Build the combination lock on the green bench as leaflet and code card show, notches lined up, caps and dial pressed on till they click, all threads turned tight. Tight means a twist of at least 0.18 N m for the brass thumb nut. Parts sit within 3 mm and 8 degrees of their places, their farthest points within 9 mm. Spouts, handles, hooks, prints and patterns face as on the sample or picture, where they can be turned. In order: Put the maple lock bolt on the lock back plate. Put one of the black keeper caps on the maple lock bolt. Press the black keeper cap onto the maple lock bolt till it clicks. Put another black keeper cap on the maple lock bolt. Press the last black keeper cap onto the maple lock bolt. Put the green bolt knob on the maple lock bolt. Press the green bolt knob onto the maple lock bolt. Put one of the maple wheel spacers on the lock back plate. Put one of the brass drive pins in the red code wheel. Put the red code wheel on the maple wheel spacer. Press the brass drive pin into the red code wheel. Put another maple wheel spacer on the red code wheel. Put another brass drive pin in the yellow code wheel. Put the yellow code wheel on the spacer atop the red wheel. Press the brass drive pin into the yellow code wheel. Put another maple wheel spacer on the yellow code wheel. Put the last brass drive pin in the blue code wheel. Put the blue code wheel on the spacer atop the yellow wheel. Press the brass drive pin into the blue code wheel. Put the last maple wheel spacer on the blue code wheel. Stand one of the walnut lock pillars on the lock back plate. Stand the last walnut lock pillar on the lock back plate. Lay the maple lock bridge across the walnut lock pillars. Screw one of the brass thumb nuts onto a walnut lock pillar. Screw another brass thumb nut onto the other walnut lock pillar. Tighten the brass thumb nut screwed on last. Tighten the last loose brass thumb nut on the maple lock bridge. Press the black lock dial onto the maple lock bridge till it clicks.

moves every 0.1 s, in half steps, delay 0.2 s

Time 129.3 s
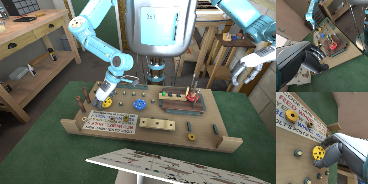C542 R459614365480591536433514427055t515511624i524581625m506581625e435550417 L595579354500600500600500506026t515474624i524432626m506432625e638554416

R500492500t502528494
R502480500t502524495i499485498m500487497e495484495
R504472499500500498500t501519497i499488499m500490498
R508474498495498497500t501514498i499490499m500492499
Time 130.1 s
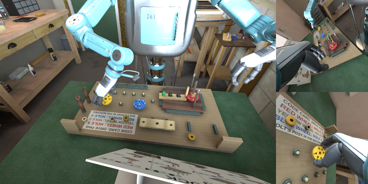C542 R460608365481593532434513426052t515513624i524580625m506580625e433547417 L595579354500600500600500506026t515474624i524432626m506432625e638554416

R539502502479484486500
R539504502478484484500t500511499i499494499m500496499
R537506503480484484500t500512499m500495499
R533506502483486485500
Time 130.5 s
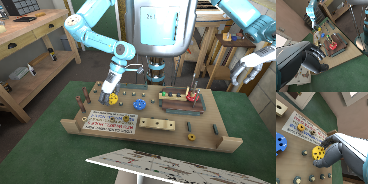C542 R468608365487598517444507418053t515512625i524580626m506580625e429548420 L595579354500600500600500506026t515474624i524432626m506432625e638554416

R527508501487488488500t501512499
R518508500490492490500
R511510502493496493500
R504508501
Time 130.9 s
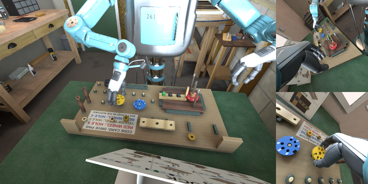C542 R475610365496600504453501412053t515512625i524580625m506580625e427551424 L595579354500600500600500506026t515474624i524432626m506432625e638554416

R502506500
R500504498
hold
R500502500
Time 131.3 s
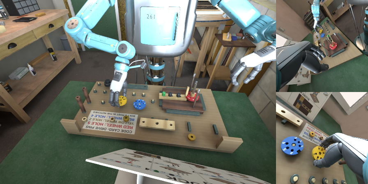C542 R477611365499600500455500411053t515512625i524580625m506580625e426552425 L595579354500600500600500506026t515474624i524432626m506432625e638554416

hold
R500500500
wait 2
R500502500498498498500
R500506500
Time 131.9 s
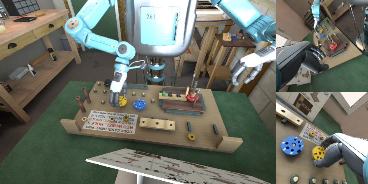C542 R477612365499600501455500411053t515512625i524580625m506580625e427552425 L595579354500600500600500506026t515474624i524432626m506432625e638554416

R498512502
R500514500498500500500e502500498
R500512500
hold
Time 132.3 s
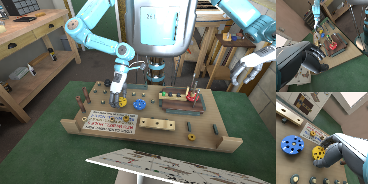C542 R477614365499600499456499410053t515512625i524580625m506580625e426553426 L595579354500600500600500506026t515474624i524432626m506432625e638554416

R500502500
hold
hold
Rt501509500i500496500m500497500
Rt500503500i500499500m500499500
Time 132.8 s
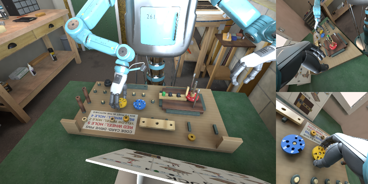C542 R477615365499600499456498410053t515512625i524580625m506580625e426553426 L595579354500600500600500506026t515474624i524432626m506432625e638554416

Rt500499500i500501500m500501500
Rt500499500i500501500m500501500
Rt500498500i500502500m500502500
Rt500498500i500502500m500503500
Rt500494500i500506500m500506500
Rt500496500
hold
